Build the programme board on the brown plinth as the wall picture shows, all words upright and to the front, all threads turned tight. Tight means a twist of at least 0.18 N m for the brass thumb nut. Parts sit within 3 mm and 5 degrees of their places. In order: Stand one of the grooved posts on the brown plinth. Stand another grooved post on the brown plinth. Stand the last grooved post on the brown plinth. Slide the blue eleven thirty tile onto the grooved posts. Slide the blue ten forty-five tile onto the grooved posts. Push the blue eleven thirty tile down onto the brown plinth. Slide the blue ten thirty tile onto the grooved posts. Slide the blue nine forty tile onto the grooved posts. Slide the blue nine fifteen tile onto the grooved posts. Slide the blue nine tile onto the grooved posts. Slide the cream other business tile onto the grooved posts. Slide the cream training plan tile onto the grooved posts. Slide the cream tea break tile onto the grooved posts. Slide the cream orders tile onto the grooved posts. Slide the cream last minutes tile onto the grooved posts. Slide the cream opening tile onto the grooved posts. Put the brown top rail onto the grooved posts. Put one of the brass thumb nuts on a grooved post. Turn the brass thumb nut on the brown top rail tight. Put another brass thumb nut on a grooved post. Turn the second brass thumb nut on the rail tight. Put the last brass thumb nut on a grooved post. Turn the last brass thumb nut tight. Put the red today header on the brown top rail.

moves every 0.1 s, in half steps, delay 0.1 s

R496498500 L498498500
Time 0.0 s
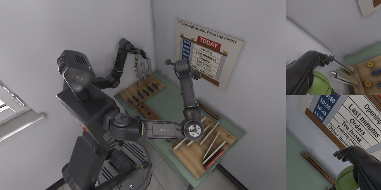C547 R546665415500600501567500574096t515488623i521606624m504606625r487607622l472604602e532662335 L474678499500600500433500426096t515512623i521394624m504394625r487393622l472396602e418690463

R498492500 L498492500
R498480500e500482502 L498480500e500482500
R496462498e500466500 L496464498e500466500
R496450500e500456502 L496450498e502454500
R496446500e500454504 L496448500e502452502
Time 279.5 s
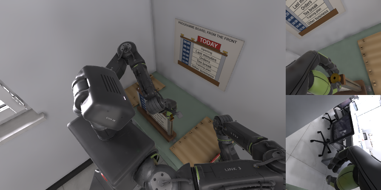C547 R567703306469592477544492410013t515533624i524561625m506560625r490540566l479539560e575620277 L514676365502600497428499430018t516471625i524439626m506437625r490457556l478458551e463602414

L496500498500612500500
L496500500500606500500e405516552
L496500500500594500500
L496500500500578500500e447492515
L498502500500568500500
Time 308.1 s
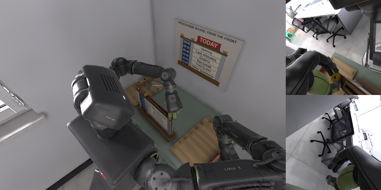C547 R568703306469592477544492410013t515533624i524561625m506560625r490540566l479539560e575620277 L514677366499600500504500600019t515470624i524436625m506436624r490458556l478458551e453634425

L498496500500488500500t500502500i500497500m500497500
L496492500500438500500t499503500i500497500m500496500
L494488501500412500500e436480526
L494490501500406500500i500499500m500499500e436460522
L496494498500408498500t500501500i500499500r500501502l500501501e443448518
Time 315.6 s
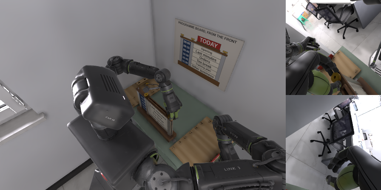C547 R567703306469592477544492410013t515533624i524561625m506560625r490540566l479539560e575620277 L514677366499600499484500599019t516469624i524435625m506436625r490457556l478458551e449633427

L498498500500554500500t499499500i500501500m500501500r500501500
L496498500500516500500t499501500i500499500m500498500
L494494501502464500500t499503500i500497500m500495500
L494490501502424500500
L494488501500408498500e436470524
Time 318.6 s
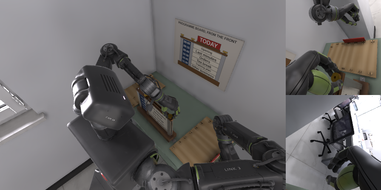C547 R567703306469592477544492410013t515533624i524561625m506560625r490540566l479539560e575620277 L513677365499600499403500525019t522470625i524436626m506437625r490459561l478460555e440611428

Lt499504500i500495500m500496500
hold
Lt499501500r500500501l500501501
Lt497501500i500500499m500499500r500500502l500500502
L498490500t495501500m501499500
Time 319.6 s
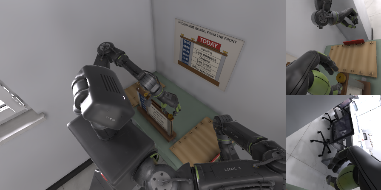C547 R567703306469592477544492410013t515533624i524561625m506560625r490540566l479539560e575620277 L513670370499600498403500526029t516475624i524431625m506431625r490460565l479460559e435608428

L494506597500494500500e435514514
L491514613500488500500e435524512
L488520622500480500500t500504500i500497500m500496500e435528510
L488520626500476500500e444524506
L486520626500474500500
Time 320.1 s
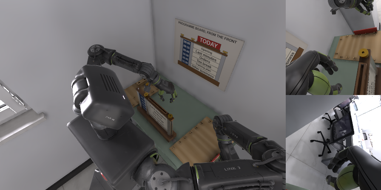C547 R567703307469592477544492410013t515533624i524561625m506560625r490540566l479539560e575620277 L512674397500600498401500514033t515477624i524429625m506429625r490460566l478461560e417614431

L486522624500474500500
L484522624502474500500
L484520624502472500500
L482520624502472500500e484510500
L482522622502474500500
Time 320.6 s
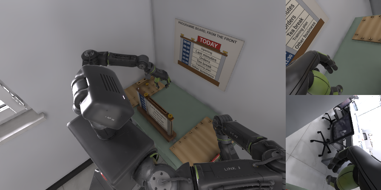C547 R567703307469592477544492410013t515533624i524561625m506560625r490540566l479539560e575620277 L507682435500600498401500487037t515479625i524428625m506427625r490460566l478461560e409619431

L480524623502474500500
L478526621500472500500
L478530621500472500500
L477536617502474500500e522522504
L477546613502476500500e530524503
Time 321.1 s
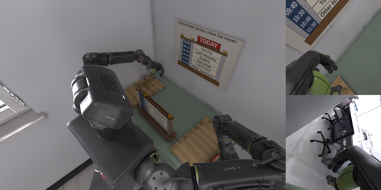C547 R567703307469592477544492410013t515533624i524561625m506560625r490540566l479539560e575620277 L501690469500600498407499462037t515479625i524428625m506427625r490460566l478461560e411625432

L478558605502476500500e539534504
L480570586502482500500e544544502
L486578560502488500500
L491572535
L497554512502498500500
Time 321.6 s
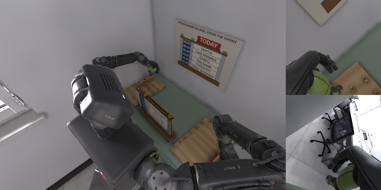C547 R567703307469592477544492410013t515533624i524561625m506560625r490540566l479539560e575620277 L496708490499600499414499449037t515479625i524428625m506427625r490460566l478461560e421636432

L500530502
L500510496
L500500496
hold
hold
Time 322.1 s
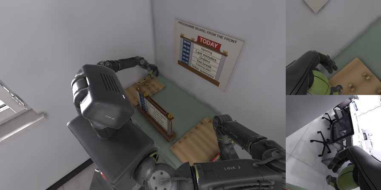C547 R567703307469592477544492410013t515533624i524561625m506560625r490540566l479539560e575620277 L496714491499600500414499449037t515479625i524428625m506427625r490460566l478461560e422639432

hold
hold
L501496494
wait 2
L500496498
hold
B500500501
B499497511
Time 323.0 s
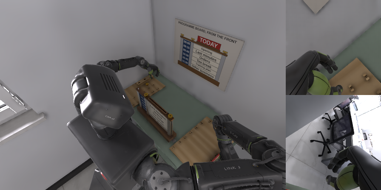C547 R567703307469592477544492410013t515533624i524561625m506560625r490540566l479539560e575620277 L496713491499600500414499449037t515479625i524428625m506427625r490460566l478461560e422639432

B499494526
L498498496500498500500 B499491537
L500496496 B499492534
B499495520
hold
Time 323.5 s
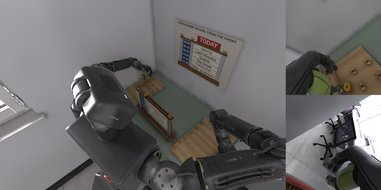C547 R569703316472592474553492415013t515533624i524561625m506560625r490540566l479539560e579620287 L479713491500600500420499440037t515479625i524428625m506427625r490460566l478461560e412639426

hold
hold
hold
hold
hold
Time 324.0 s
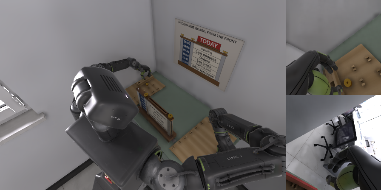C547 R569703316472592474552492415013t515533624i524561625m506560625r490540566l479539560e579620287 L480714492500600499420499440037t515479625i524428625m506427625r490460566l478461560e412639426

L500504498
L500514498
L498536498
L498550498
L498550498
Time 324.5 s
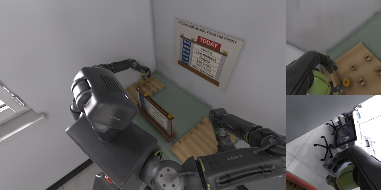C547 R569703316472592474552492415013t515533624i524561625m506560625r490540566l479539560e579620287 L479719492499600500420499440037t515479625i524428625m506427625r490460566l478461560e414644425

L500536498
L500518498
hold
hold
L498496496
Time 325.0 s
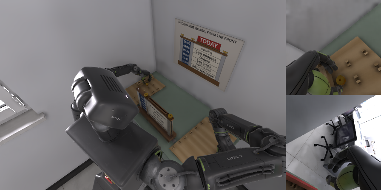C547 R569703316472592474552492415013t515533624i524561625m506560625r490540566l479539560e579620287 L480726492499600500420499440037t515479625i524428625m506427625r490460566l478461560e417648424

hold
hold
L498514498500500498500
L498532498
L498534496
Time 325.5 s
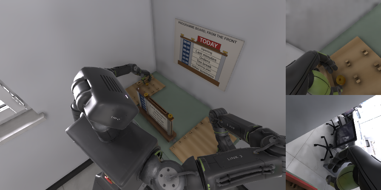C547 R569703316472592474552492415013t515533624i524561625m506560625r490540566l479539560e579620287 L479729492500600500420500440037t515479625i524428625m506427625r490460566l478461560e418651424

L500520496
L498508498
hold
hold
Lt500494500i500505500m500505500
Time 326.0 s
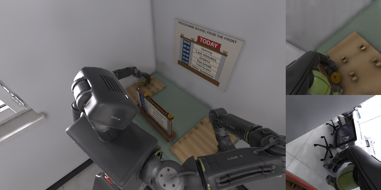C547 R569703316472592474552492415013t515533624i524561625m506560625r490540566l479539560e579620287 L479733492500600500420500440037t515479625i524428625m506427625r490460566l478461560e419653423

hold
Lt500494500i500505500m500505500
Lt500495500i500505500m500505500
Lt500496500i500505500m500505500
Lt499496500i500505500m500505500
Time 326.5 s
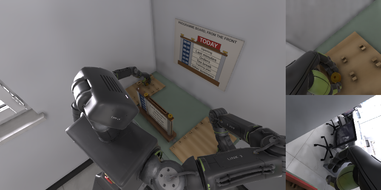C547 R569703316472592474552492415013t515533624i524561625m506560625r490540566l479539560e579620287 L479733492500600500420500440022t515472625i524435626m506435625r490460566l478461560e419653423

Lt500498499i499501499m500501499
Lt501492498i499502499m500502499r500500499l501499499
Lt502486496i499505499m500505498r500500497l501500497
Lt501485496i499507499m499506498l501500497
Li499508498m499508497r500500497l501500497
